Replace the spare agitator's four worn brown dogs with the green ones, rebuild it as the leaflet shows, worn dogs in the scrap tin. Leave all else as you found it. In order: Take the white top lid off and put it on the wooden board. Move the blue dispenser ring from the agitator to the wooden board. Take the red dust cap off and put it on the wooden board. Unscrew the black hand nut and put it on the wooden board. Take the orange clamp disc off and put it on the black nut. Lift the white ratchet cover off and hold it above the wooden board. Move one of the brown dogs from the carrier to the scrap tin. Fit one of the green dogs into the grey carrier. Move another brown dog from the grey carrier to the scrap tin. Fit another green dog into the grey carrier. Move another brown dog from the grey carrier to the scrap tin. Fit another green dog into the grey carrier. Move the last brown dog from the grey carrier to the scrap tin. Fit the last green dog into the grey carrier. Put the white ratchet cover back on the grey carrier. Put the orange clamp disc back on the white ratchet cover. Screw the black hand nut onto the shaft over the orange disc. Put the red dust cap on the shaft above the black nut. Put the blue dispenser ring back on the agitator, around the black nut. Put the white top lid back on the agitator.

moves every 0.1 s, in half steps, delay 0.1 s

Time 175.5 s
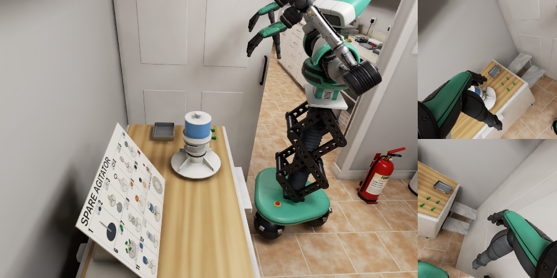C533 R568575610500600499402500517096t515488623i521606624m504606625r487607622l472604602e620540686 L559581527500600500598500482096t515512623i521394624m504394625r487393622l472396602e634581474

hold
B500501500
B501503501
B502506502
B502508503
B502507503
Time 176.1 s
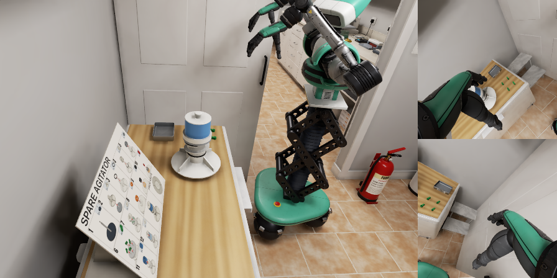C533 R567575609500600499401500517096t515488623i521606624m504606625r487607622l472604602e619540684 L559581525500600500598500483096t515512623i521394624m504394625r487393622l472396602e634581472

B502504502
hold
hold
hold
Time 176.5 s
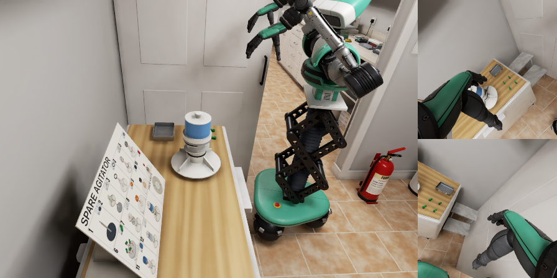C533 R566575606500600500401500517096t515488623i521606624m504606625r487607622l472604602e618540683 L558582523501600500599500483096t515512623i521394624m504394625r487393622l472396602e634581471

hold
hold
hold
hold
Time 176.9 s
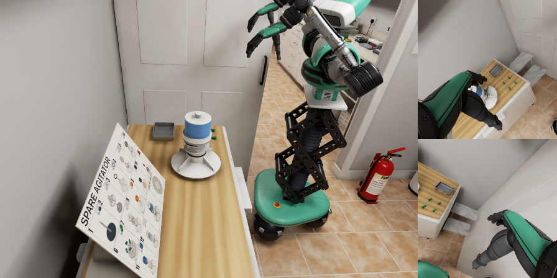C533 R566575606500600500401500517096t515488623i521606624m504606625r487607622l472604602e618540683 L558581523500600500599500483096t515512623i521394624m504394625r487393622l472396602e634581471

hold
hold
hold
hold
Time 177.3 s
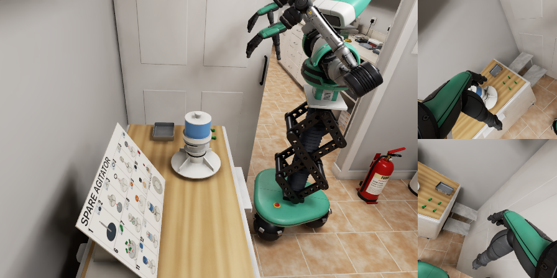C533 R566575607500600499401500517096t515488623i521606624m504606625r487607622l472604602e618540683 L558581523500600500599500483096t515512623i521394624m504394625r487393622l472396602e634581471

hold
hold
hold
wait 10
B499502500
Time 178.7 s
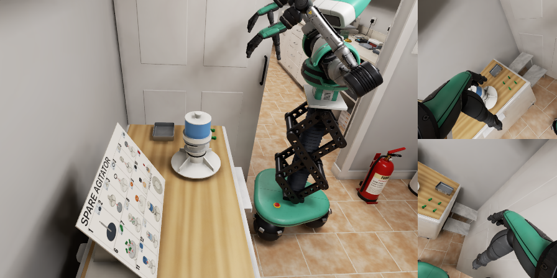C533 R566575607500600499401500517096t515488623i521606624m504606625r487607622l472604602e618540683 L558581523500600500599500483096t515512623i521394624m504394625r487393622l472396602e634581471

B498509500
B495518500
B493527500
B491534500
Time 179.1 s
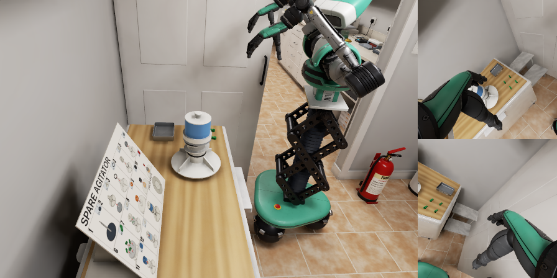C533 R566575602500600499401500517096t515488623i521606624m504606625r487607622l472604602e619540676 L559581518501600500599499483096t515512623i521394624m504394625r487393622l472396602e634581465

B490540500
B488543500
B488543500
B489541500
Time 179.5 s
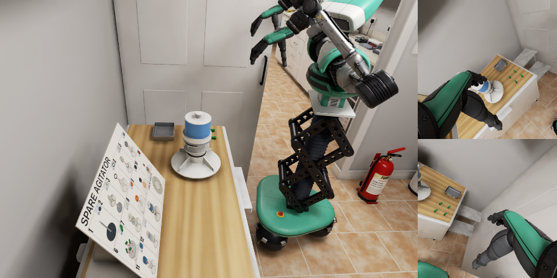C533 R568575583500600500401500517096t515488623i521606624m504606625r487607622l472604602e620540659 L560582499500600500599500483096t515512623i521394624m504394625r487393622l472396602e636581448

B491536500
B492529500
B495520500
B497511500
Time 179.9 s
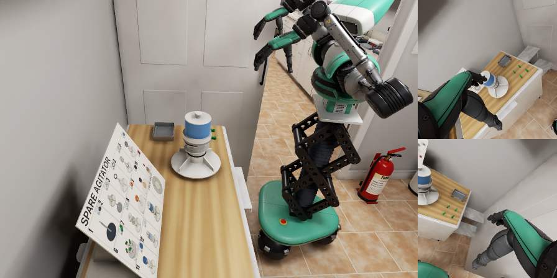C533 R569575569500600500401500517096t515488623i521606624m504606625r487607622l472604602e622540647 L562582486500600501599500483096t515512623i521394624m504394625r487393622l472396602e637581436

B502507502
R499500510 B506512507
B513523513
B517534519
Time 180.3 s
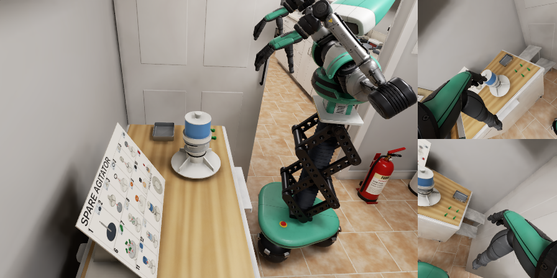C533 R567574567499600499401500515096t515488623i521606624m504606625r487607622l472604602e617540641 L561581483500600499599500485096t515512623i521394624m504394625r487393622l472396602e636581430

B523544524
B526552528
B529558531
B530562533
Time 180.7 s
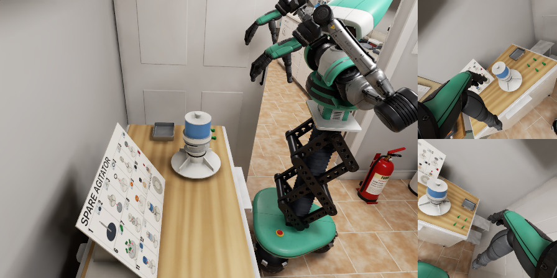C533 R553575539500600499400500507096t515488623i521606624m504606625r487607622l472604602e598540620 L553582455501600500600499492096t515512623i521394624m504394625r487393622l472396602e633581411

B531563535
B531563535
B530560533
B528556530
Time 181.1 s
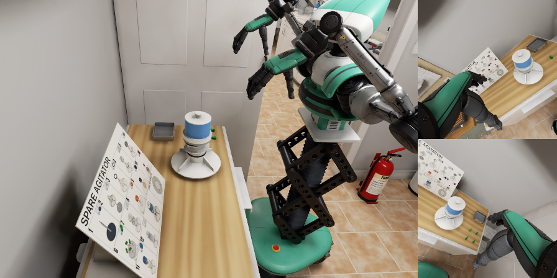C533 R540575506500600500400500498096t515488623i521606624m504606625r487607622l472604602e577540591 L548582422500600500600500502096t515512623i521394624m504394625r487393622l472396602e632581386

B525549526
B521541522
B515530517
B509519511
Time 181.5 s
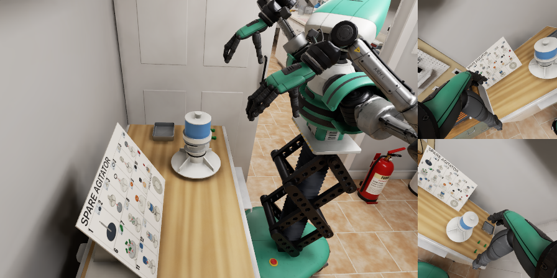C533 R532575482500600500400500492096t515488623i521606624m504606625r487607622l472604602e564540570 L545582399501600501600499508096t515512623i521394624m504394625r487393622l472396602e632581369

hold
hold
hold
hold
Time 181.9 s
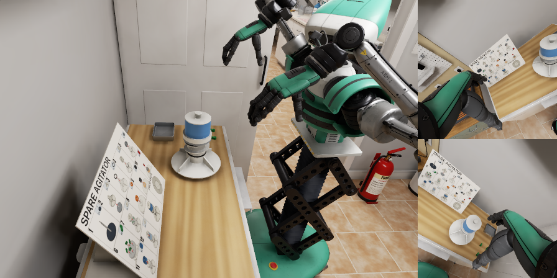C533 R532575481500600499400500491096t515488623i521606624m504606625r487607622l472604602e563540567 L546581398500600500600500509096t515512623i521394624m504394625r487393622l472396602e632581367

hold
hold
L500500497
hold
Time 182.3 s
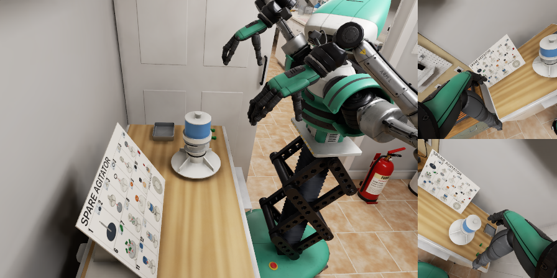C533 R532575480500600500400500491096t515488623i521606624m504606625r487607622l472604602e563540567 L546582397500600500600500509096t515512623i521394624m504394625r487393622l472396602e632581367

hold
hold
hold
hold
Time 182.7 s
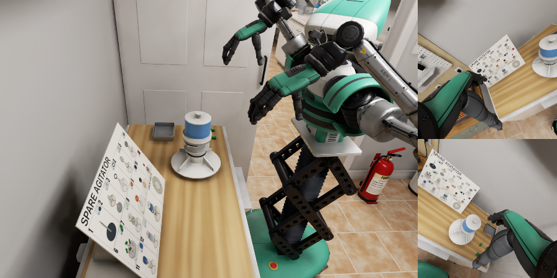C533 R532575480500600499400500491096t515488623i521606624m504606625r487607622l472604602e563540567 L546581398500600500600500509096t515512623i521394624m504394625r487393622l472396602e632581367

Li501500500r500511501l500502501
Li502500500m501500500r500542494l502524507
Lm502500500r502564467l506554496
Li502500500r503553448l507562468
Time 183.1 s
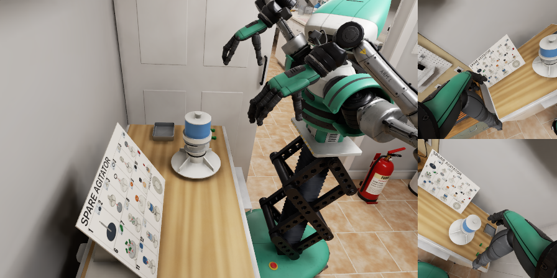C533 R532575480500600499400500491096t515488623i521606624m504606625r487607622l472604602e563540567 L546581397500600500600500509096t515512623i523395624m505394625r488435615l474421609e632581367

Lr502525452l504540454
Ll502513464
hold
Lr500500498
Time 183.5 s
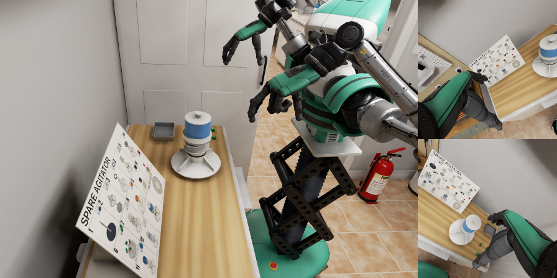C533 R532575480500600499400500491096t515488623i521606624m504606625r487607622l472604602e563540567 L546581397500600500600500509096t515512623i524395624m506394625r490460567l478461564e632581367

Rm500498500 Lr500500499l501500498
Ri498500500m500481499r500489501l500498501
Ri496500500m500456485r500458494l502476507 Ll500500498
Ri495500500m502444462r502436467l506446496 Ll500500498
Rm502457456r503447447l507438468
